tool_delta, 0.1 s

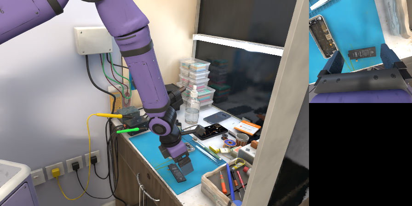R 100 486 584, 37 92 14, 35 0 -94, 94. Camera 544, 1 42 91, 100 -2 0

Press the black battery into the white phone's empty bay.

R493500517
